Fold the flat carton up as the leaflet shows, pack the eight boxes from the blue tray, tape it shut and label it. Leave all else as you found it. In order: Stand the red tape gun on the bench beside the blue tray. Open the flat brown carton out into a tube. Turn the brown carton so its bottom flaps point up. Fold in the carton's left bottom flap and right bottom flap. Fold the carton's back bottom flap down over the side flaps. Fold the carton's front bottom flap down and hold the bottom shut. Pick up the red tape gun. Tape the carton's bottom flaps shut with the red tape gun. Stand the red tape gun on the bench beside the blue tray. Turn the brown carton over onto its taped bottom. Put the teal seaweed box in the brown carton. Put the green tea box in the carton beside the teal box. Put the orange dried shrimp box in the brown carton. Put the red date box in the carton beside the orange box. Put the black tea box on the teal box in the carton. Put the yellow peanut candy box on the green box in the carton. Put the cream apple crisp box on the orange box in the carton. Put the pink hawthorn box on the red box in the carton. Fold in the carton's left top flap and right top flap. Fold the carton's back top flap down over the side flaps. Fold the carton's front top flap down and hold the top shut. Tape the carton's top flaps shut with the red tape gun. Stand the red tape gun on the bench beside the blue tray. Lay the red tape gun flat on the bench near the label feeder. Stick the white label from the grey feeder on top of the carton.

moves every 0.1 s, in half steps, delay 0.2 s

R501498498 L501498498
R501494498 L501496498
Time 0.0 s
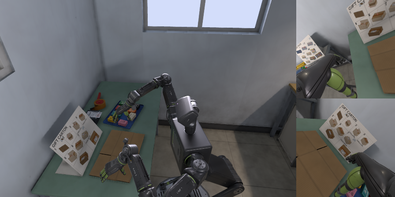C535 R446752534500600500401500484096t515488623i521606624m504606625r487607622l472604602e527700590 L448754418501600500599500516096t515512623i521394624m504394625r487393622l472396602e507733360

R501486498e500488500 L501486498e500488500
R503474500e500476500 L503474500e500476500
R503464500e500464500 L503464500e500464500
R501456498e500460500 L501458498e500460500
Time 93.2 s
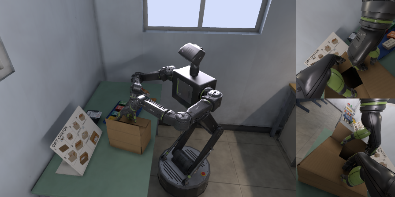C535 R465747536498600496458496409017t515532624i521563626m504564626r488563622l472565609e471719634 L460732517499600500592501461096t516511623i521394624m505394625r487394621l471395602e544693464

L511472481497536495500
R503520503t500498501m500500501 L511490481495538493500
R503522503501500498500 L512496479495538496500
R503524503 L514500478495536496500
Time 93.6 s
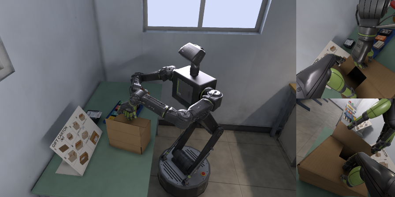C535 R465748536499600498458498409017t515532624i521563626m504564626r488563622l472565609e471719633 L463723514501600498579498438096t515512623i521394624m504394625r487394621l471395602e544691465

R503526503m499500500 L514502478494536495500
R503530503 L512504479494536495500
R503532503m500499500 L514504480495534496500e494494508
L509502487497522497500
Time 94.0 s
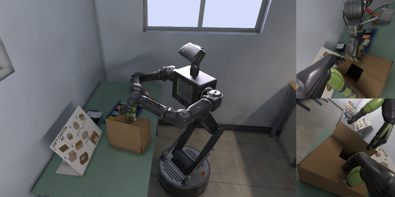C535 R465748536499600498458498409016t515532624i521563626m504564626r488563622l472565609e471719633 L466723509504600494558493419096t515512623i521394624m504394625r487394621l471395602e542692466

Rt501497501
Rm500498499 L501500498498502499500
Rt501496501
hold
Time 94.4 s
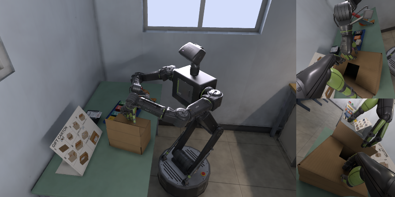C535 R464748536499600498458498409016t515533624i521563626m504564626r488563622l472565609e471718633 L467723507504600492547491412096t515512623i521394624m504394625r487394621l471395602e542691467

hold
Rt501495502
Ri500499499 L498498499
L498500496
Rt501494502
R505530504503500500500
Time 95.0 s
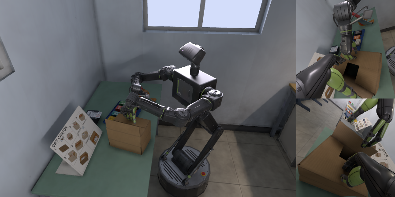C535 R464748536499600498458498409014t515534623i521562625m504562625r488563622l472565609e471718633 L467723507505599491546490412096t515512623i521394624m504394625r487394621l471395602e541691467

Rt501492503i500501501
Rt501491503
Rt501490503 L504500495499506502500t500490501i500510501m500511500r500511500l501508505
Rt501489503 L509500487497520500500t500488501i500512501m500512500r500512500l501509505
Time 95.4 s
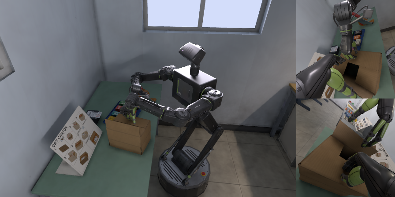C535 R465748536499600499458498409013t515534624i521562625m504562625r488563622l472565609e471718633 L467724506505599491546490412096t515512623i521394624m504394625r487394621l471395602e542691467

L512502479496532499500t500487501i500513500m500512500r500512500
Rt501488502 L514502478496536499500t500488500i500511500m500512500r500512500l501510504
R503532505t501488502 L515504479496536499500t500487500i500512500m500512500r500512500l500512502
Rt501488502 L514502478494536498500t500488500i500511500m500512500r500512500l500511502
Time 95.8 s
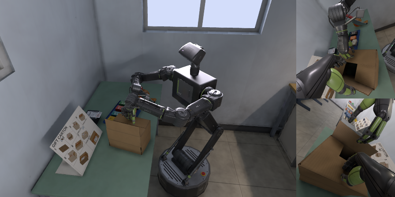C535 R465748536499600498458498409013t515534624i521562626m504562625r488563622l472565609e471718633 L468724503503599488531488406077t515499624i521408625m504406625r487406622l473405607e541691469

Rt501488502 L514502478493536499500t500496500i500505500m500505500r500505500l500504500
L515502479494536500500t500496500i500503500m500505500r500504500l500502500
L514506480496532499500t500493500i500504500m500502500
L511512483496528499500t500498500i500502500m500502500
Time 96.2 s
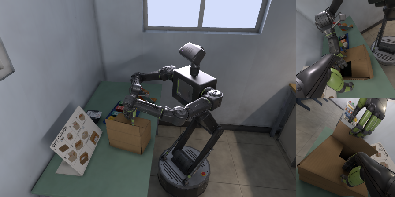C535 R464748536499600499458499409016t515531624i521562626m504562625r488563622l472565609e471718633 L471725498499599484504484401054t515488624i521419625m504418625r487418622l473416609e539691471

L509520489496520499500t500491499i500506499m500503499
Rt502492502 L507530501t500502500i500499500m500501500
L507532514500502500500
Rt502493502 L511522527e506512490
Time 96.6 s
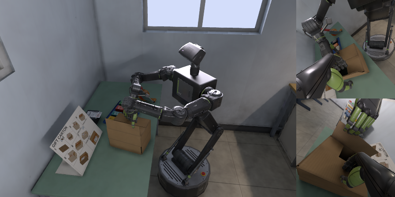C535 R464748536500600499458499409018t515529624i521562626m504562625r488563622l472565609e471718632 L473728495496598482486481403044t515482624i521424625m504421625r487420622l473418610e539693471

L515512539
Rt502494502 L515512541503500500500
L516518540510500498500
Rt502496502 L513522537515500497500
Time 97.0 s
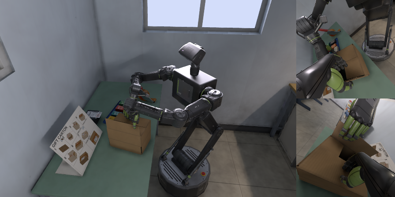C535 R464748536500600499458499409019t515529624i521562626m504562625r488563622l472565609e471718633 L476733502496598482486481403051t515487624i521421625m504421625r487420622l473418610e540696469

Rt502498502 L511528533524500497500t501495500
Rt503502501 L511532530528500495500t501492500
Rt504508500 L511540527525500495500t502489500
Rt505517499 L508544525517500499500t503487500
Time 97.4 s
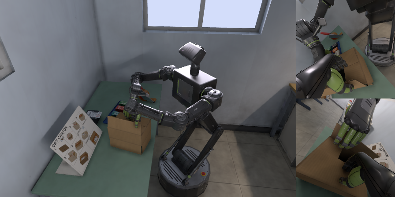C535 R465748536500600500458500409031t513517627i521562626m504562625r488563622l472565609e471718632 L479738509498600494485494401057t513494624i521421625m504421625r487420622l473418610e541703468

Rt504500500i500496498m500497499 L507546522508502499500t504484500
Rt503519499i500489495m501493497 L509548518498506499500t504481500e503520503
Rt504540494i499481491m501489495 L508544515496508499500t505477500
Rt505546494 L507526511t505475499
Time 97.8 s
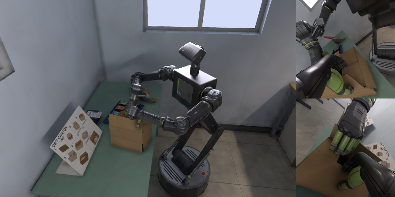C535 R465749536500600501458501409038t512505626i521556623m504559624r488563622l472565609e471718632 L480745513499600502485502401062t512498624i521421625m504421625r487420622l473418610e543709468

Ri500491496 Lt505473499
Rt506541493i500499500m500499500 L504514511501502498500t506471498
Rt503507499i501522510m499512506 Lt507469498
Rt504515497 Lt507467497
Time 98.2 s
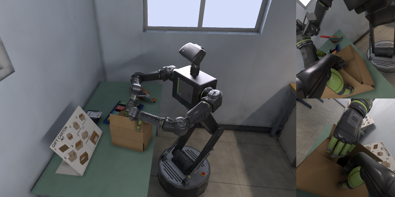C535 R465749537501600502458502409012t512517627i520540616m505550620r488563622l472565609e471718632 L481748513499600499482499402061t512497624i521421625m504421625r487420622l473418610e542709468

Rt504514497 Lt507466496
Rt506521496 Lt503473495
Rt507524495
R502522501t508526495m500503501 Lt502474496
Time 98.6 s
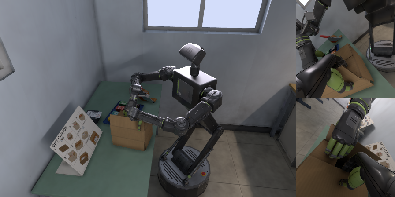C535 R465749536500600501458501409028t511518626i521561626m504560625r488563622l472565609e471718632 L481749513499600498482498402050t517487624i521421625m504421625r487420622l473418610e543709468

R502512504t508528494 Lt501474496
R504504511494500500500t508525494 L503508515
R509498523493500502500t506516495m500501500 Lt499482496
R514494533492498504500t503506498 Lt497490498
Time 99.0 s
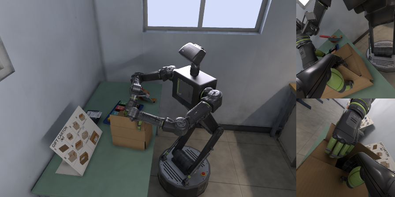C535 R465749537500600501458501409009t516538622i521562626m504563626r488563622l472565609e471718634 L481749514500600499482499402040t519475624i521420625m504421625r487420622l473418610e543709468

R516498534t501498501 Lt496495499i500503500
R514504527t499492504m500499500 Lt496499500i500504500
R509516518504498498500t497487505m500497499r500497499 Lt496504500i500505500
R506526508507498498500t496485505i500500499r500495499 L501500496t498511501
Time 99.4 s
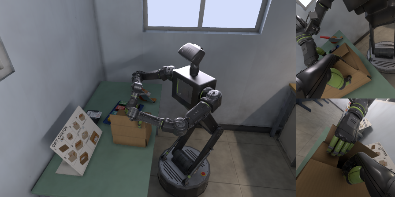C535 R467748543498600496459496409002t520547619i521562626m504566626r488567622l472565609e474717642 L481749515500600501481501402033t517467622i521418625m504421625r487420622l473418610e543710468

Rt495483505m500494498r500494498 L499488492t499516502i500505500
Rt494481505r500494498 L498470487t500514502i500504500
R503520505t494479505m501495498r500494498 L496452486i499500500
R504520508504502498500t494477506r500499500 L496440483i500498500
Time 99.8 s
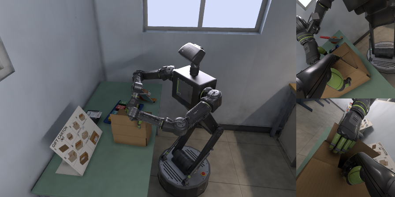C535 R467749543499600498460497408004t518544620i521562625m504564626r488564622l472565609e474717642 L481748514500600500481500402042t515479624i521422625m504421625r487420622l473418610e542708468

R504520508t494475506r500502501 L495430478t500502500
Rt494472506 L494426474
Rt494470505m500498500 L494436474
Rt494469505m499499500 L492448475e492462506
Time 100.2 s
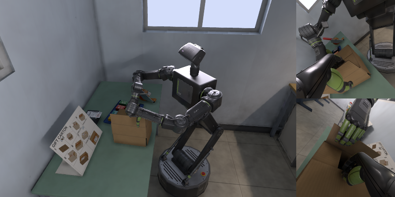C535 R468749543499600498459498409005t517542621i521563625m505561624r488562621l472565609e474717641 L480734509499600500482500402049t515485625i521421625m504421625r487420622l473418610e541700468

Rt493467505m499500500 L492452475e494464508
Rt494468504m499500500 L494456476e495470509
Rt495469503 L496474486e498480506
Rt495471502m500501500 L500494497500500500500
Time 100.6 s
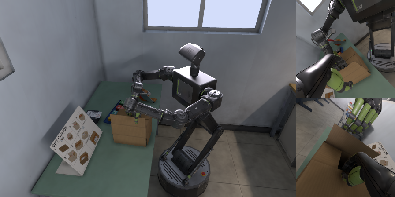C535 R468749543499600498459498409011t515535623i521563625m504561625r488563622l472565609e474717641 L478723504499600500482500402050t515486625i521421625m504421625r487420622l473418610e540693470

L500500503
Rt497476502m500502501
Rt498480502
Rt498482501
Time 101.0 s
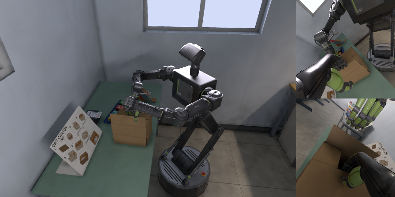C535 R468748543499600499459499409021t513525625i521563625m504561625r488563622l472565609e473717641 L478721503499600500482500402050t515486625i521421625m504421625r487420622l473418610e539692470

Rt499484501 L499500504
Rt499485501
Rt499487501
Rt500488501 L500498503
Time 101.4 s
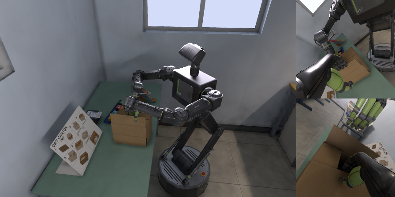C535 R468748543499600499459499409023t513525626i521563625m504562626r488563622l472565609e473717640 L478721503499600500481500402050t515486625i521421625m504421625r487420622l473418610e539692470

Rt500489501
Rt500490501
Rt500491501 L504504517494492500500
Rt500491501 L512512542483482501500
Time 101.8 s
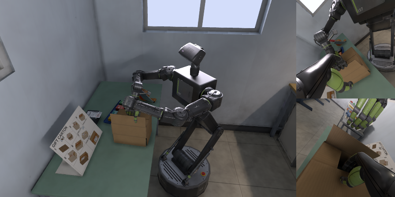C535 R468748543499600499459499409021t514527625i521563625m504562626r488563622l472565609e473717640 L477721503499600500482500402050t515486625i521421625m504421625r487420622l473418610e539692470

Rt500492501 L517520554477478502500
Rt500493501 L516522555477478502500
Rt501494501 L511530543483484501500
L505536525492492501500
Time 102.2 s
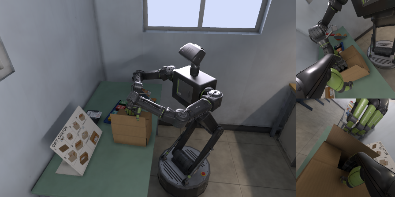C535 R468748543500600499459499409020t514528625i521563625m504562626r488563622l472565609e473717641 L481725513499599485496485401050t515486625i521421625m504421625r487420622l473418610e541693468

Rt501495501 L505534522
L507522532
Rt501496501 L508514541
Rt501497501m501500499 L509512542503500500500e494504508
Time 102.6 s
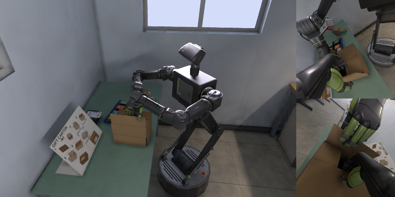C535 R468748543500600499460499409020t514528624i521563625m504562625r488563622l472565609e473717641 L482732519500598481500481402050t515486625i521421625m504421625r487420622l473418610e541696468

Rt501498501 L509516542510500501500
Rm501500500 L510522540517500501500
Rt501498501 L509530539523500501500t502494500l499498499
Rt500499502m500500501 L507536535528500501500t503490500l498497499
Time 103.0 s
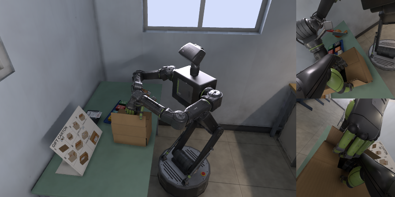C535 R467749544500600499459499409018t515529624i521563625m505562625r488563622l472565609e474717641 L484735528499599487500487401057t513493624i521421625m504421625r487420622l474420610e540700469

Rm499500500 L505544531525502498500t504487500l497497499
Rt500499501 L504552529515502497500t504486500l497497499
Rt500499501 L503558524505504497500t505486500l497498500
Rt499496501m500505501 L504570520497508495500t506481500
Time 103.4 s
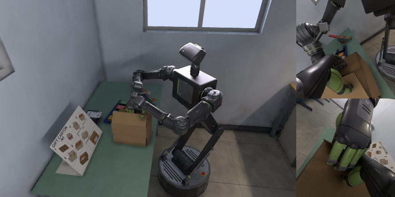C535 R468749545501600499459500409012t516533624i521563625m504558624r488563622l472565609e474717642 L485740534497600503501503400060t512496624i521421625m504421625r487420622l474419609e543708468

R494502495501500498500t499494502m500509502 L493502496500500500500t507482501i500496500m500496500r500496500l498496500
R492502494t499492502i501498500m500510503 L491498492t508479500
Rt500492501m500508502 L494506495t507482500l499497500
Ri500499500m500505501 Lt502485499l499497500
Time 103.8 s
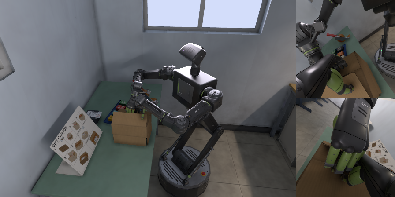C535 R467748545503600498458499409017t515530625i521563625m504561625r488563622l472565609e474717643 L484740534495600499500499400058t517491624i521418625m504418625r487417622l472415609e542707468

Ll499497500
R503506500t499497501 Lt501488500i500496500m500496500r500496500l499495499
L506514505500500497500t501500502i500487500m500487500r500487500l499488496
L509518505493500496500t501502502m500487500l499488495
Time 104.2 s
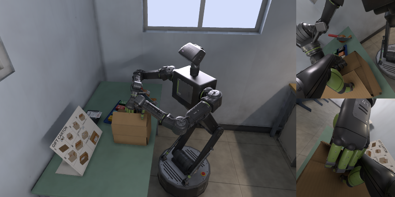C535 R467748545502600498458499409017t515530625i521562625m504562625r488563622l472565609e474717643 L485740534496600500500500400059t517490624i521416625m504416625r487416622l471411609e542708468

L509522505488498495500t502504502l500491496
Rt499497500 L510520503488498495500t503501501l502500500
L512516502490498497500t503498501l501501501
Rm500500501 L512514502487498497500t504496501
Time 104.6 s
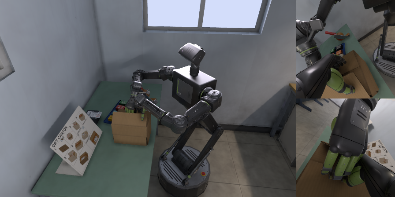C535 R467748545502600498458499409018t515530625i521562625m504565626r488563622l472565609e474717642 L486742535498600490501491400083t514502625i521404625m504404625r487404622l472401605e541706470

Rm500500501 L512516502487498497500
Rt499499500 L513514503487498497500t505494501
Rt499500500m500501501 L513512503487496497500t506493501
Rt499501500m500501501 L512512502487496497500
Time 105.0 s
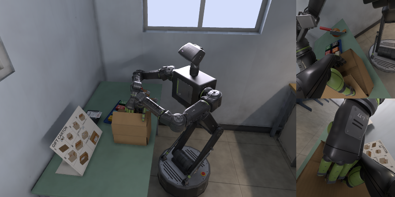C535 R467748545502600499458500409019t515528625i521562625m504563625r488563622l472565609e474717642 L487745535500598480502480402086t513505625i521404625m504404625r487404622l472402606e539704471

R502490501t499502500 L508510499491498498500t506492501
R497472503t499503499 Lt506492501
R496458505t500503500m500500499 Lt505492501
R498454506m500499499 Lt505491501
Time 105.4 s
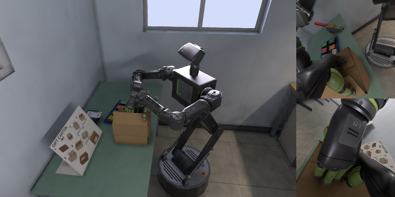C535 R466746545502600499458500409018t514530625i521562625m504564626r488563622l472565609e474716642 L488746535501596473503473404086t515504624i521404625m504403625r487404622l472402606e538702473

R497452513t501501500 Lt504491501
R495450525m500499500 Lm500501501
R494448535 Lt503491501
R495448537
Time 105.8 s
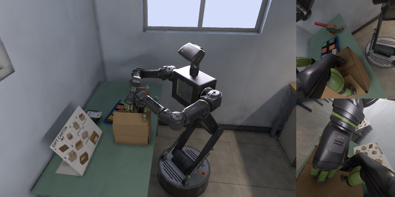C535 R465736548502600499458500409016t515532624i521562625m504563625r488563622l472565609e473711644 L489746534501596473503473404086t517504624i521404625m504403625r487404622l472402606e538702473

R496464526 Lt502490501
R501484508 Lm500502501
L504506498
Lt501490501
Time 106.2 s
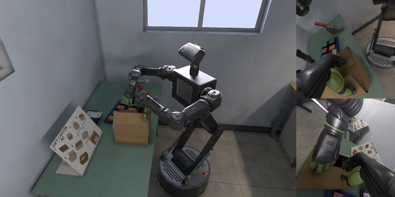C535 R464729554502600499458500409016t515532624i521562625m504562625r488563622l472565609e475707648 L489746535501596473503473404085t517503624i521404625m504403625r487404622l472402606e538702473

hold
Lt500490501
L503508500501500498500t499494501i500509500m500510500r500510500l500505502
L504510501506498500500t499497501i500512500m500512500r500512500l500507503
L506512502508498499500i500511500m500512500r500512500e506508492
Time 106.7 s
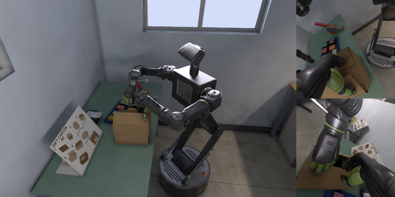C535 R464729554502600499458500409016t515532624i521562625m504562625r488563622l472565609e474707648 L489746535501597474503474404085t517503624i521404625m504403625r487404622l472402606e538702472

L507514504510498501500t499496501i500504500m500507500r500504500l500509502e511516491
R503498500 L505514504513496500500t500486502i500499500m500499500l500505501e511522491
L505516504513496500500i500498500
L506518505513498500500
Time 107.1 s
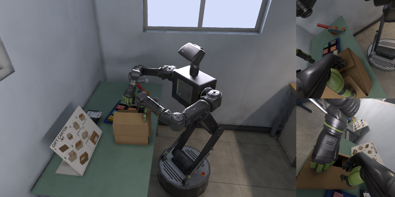C535 R464728554502600499458500409016t515532624i521562625m504562625r488563622l472565609e474707648 L489746536501598480505480402078t514509623i521417625m504416625r487416622l472412609e540704471

L506520505516498500500
L506522505516498500500
L506522505516498500500
L506520505516496500500t503486501i500501500m500501500r500502500l500502500
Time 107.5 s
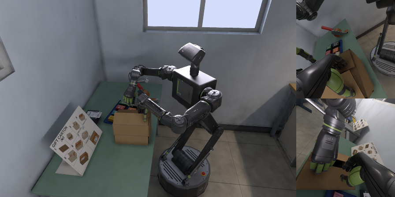C535 R464729554502600499458500409016t515532624i521562625m504562625r488563622l472565609e474707648 L489747538501599488507488401075t512505623i521416625m504413625r487416622l472413609e542708469

L506520505514496502500t503485501i500501500
L506520505513498500500t504483501i500501500m500502500l500503500
L507520504t504482501i500502500r500502500
L506518502t504482501i500503500m500503500
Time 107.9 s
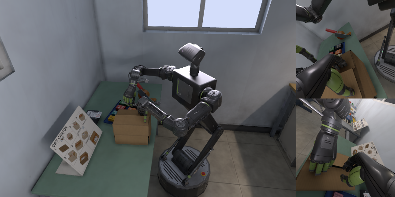C535 R464729554502600499458500409016t515532624i521562625m504562625r488563622l472565609e474707648 L490749539500600497510497401073t511503624i521418625m504414625r487417622l472415609e544712467

Lt504481501i500504500m500503500r500502500l500502500
Lt503480500i500506500m500504500r500502500
Lt503480500i500506500m500505500
R501486498 Lt503480499i500507500m500505500
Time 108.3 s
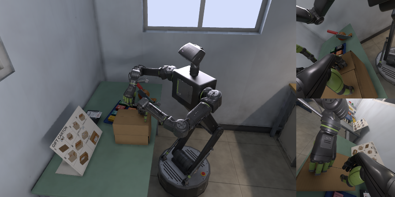C535 R464729554502600499458500409016t515532624i521562625m504562625r488563622l472565609e475707648 L490749540500600499510499400064t513497624i521419625m504416625r487419622l472417609e544712467

R501456498 Lt503479498i500509499m500505499
R501442498 Lt503479498i500509499m500506500
R503462500 Lt503478497i500508499
R503488500 Lt503479497m500504500
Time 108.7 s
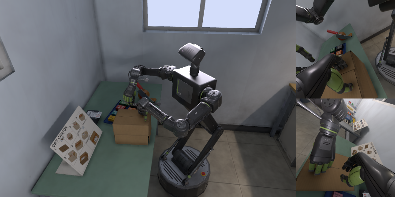C535 R464723554502600499458500409016t515532624i521562625m504562625r488563622l472565609e473705646 L490749539500600498510498401048t513487624i521425625m504422624r487420622l472418609e544712467

hold
Lt501494499i500498500m500499500
Lt500506502i500494501m500497501
Lt500510502i500492501m500495501
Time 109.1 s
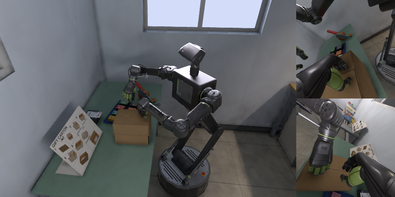C535 R464720554502600499458500409016t515532624i521562625m504562625r488563622l472565609e473705645 L490749540500600499510499400022t516468621i521433624m504427624r487420622l472418609e544713467

R503498497 Lt499512503i500491502
Lt499513503
Lt500513502i500493501m500496501
Lt500513502i500493501
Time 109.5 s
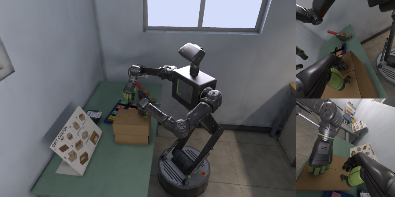C535 R464720554502600499458500409016t515532624i521562625m504562625r488563622l472565609e472705645 L490749540500600500510500400027t515470622i521430624m504425624r487420622l472418609e544713467

hold
hold
Lt500511502i500494501
L502516494 B500501499
L501516493498498499500 B499502497
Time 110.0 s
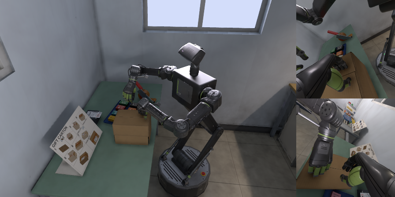C535 R464720554502600499458500409016t515532624i521562625m504562625r488563622l472565609e472705645 L490749540500600500510500400033t515474622i520428624m504423624r487420622l472418609e544713467

L501518490 B498503494
L498518487500496500500 B497504492
L496518486500496500500 B496505490
L495518485498494499500 B495507488
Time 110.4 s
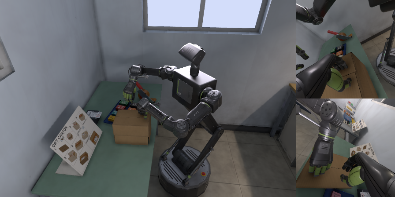C535 R465720555502600499457500410016t515532624i521562625m504562625r488563622l472565609e475705646 L490749540500600500510500400035t515475623i520427624m504423624r487420622l472418609e544712467

L493518484498494499500 B495508485
L493518481500494500500 B495509483
L491518479500492500500i501495501 B494510482
L487518478498492499500 B493511481
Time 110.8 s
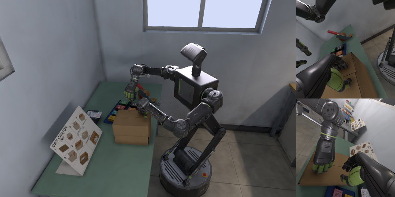C535 R468720558502600499454500411016t515532624i521562625m504562625r488563622l472565609e482705649 L490749540500600500510500400037t515476623i520426625m504422625r487420622l472418609e544712467

L488518477498492499500 B492511480
L488518477500492500500 B492512478
L488518477500490500500 B492512477
L487518476498490499500 B492513477
